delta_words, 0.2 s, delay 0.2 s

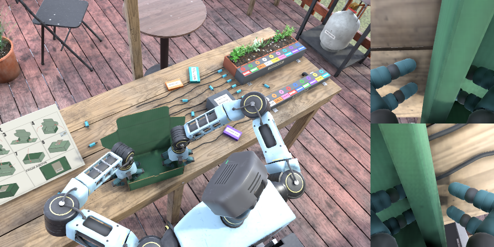R 42 1164 588, -1 100 0, 98 1 18, 38, tips 19 -28 112, 19 26 111, -19 27 111, -19 -24 110. L -169 1167 507, -1 100 -1, 87 2 50, 37, tips 18 26 111, 19 -27 111, -19 -28 112, -19 24 111. Base. Camera 1171, 6 82 57, 100 -7 0

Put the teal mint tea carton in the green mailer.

R right 16 up 84 near 7 cw 1 open 1t500501499i500502501m500502500r500496502 L left 3 up 79 near 5 ccw 1 open 2t500501501i500499501m500500501r500503501 B500500500
